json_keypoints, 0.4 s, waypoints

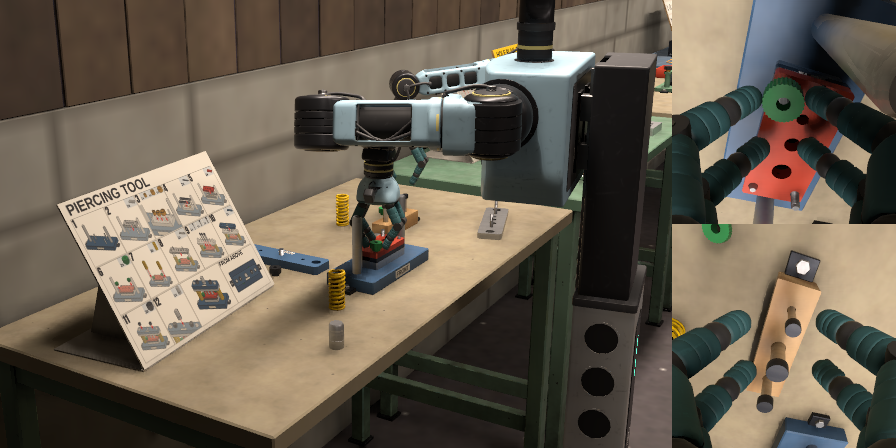R 423 -399 119, 0 0 -100, -99 -13 0, 38, tips 19 -27 131, 19 27 131, -19 27 131, -19 -27 131. L 353 -29 84, 0 1 -100, 99 10 0, 25, tips 19 20 131, 19 -21 131, -19 -17 129, -19 17 129. Base. Camera -237 1608 665, 37 -88 -30, -92 -38 -1
{"right": {"points": [423.3, -399.9, 239.1, 452.1, -395.5, 119.1, 394.4, -403.1, 119.1], "thumb": [18.6, -27.3, 130.9], "index": [18.6, 27.0, 130.9], "middle": [-18.6, 27.0, 131.0], "ring": [-18.6, -27.0, 130.8]}, "left": {"points": [352.9, -30.4, 203.8, 375.2, -26.8, 83.8, 330.3, -31.5, 83.8], "thumb": [18.8, 20.3, 130.7], "index": [18.6, -21.0, 130.7], "middle": [-18.6, -17.2, 129.2], "ring": [-18.6, 17.0, 129.1]}, "base": [0.0, 0.0, 0.000]}

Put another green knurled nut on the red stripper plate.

{"right": {"points": [423.3, -399.8, 239.2, 452.2, -395.4, 119.2, 394.1, -403.1, 119.2], "thumb": [18.6, -27.5, 130.9], "index": [18.6, 27.3, 131.0], "middle": [-18.6, 27.3, 131.1], "ring": [-18.6, -27.3, 130.9]}, "left": {"points": [353.1, -30.1, 203.6, 366.0, -27.6, 83.7, 340.9, -31.6, 83.6], "thumb": [18.8, 13.1, 129.2], "index": [18.6, -10.8, 128.1], "middle": [-18.6, -9.5, 128.0], "ring": [-18.6, 9.4, 128.0]}, "base": [0.1, 0.1, 0.000]}
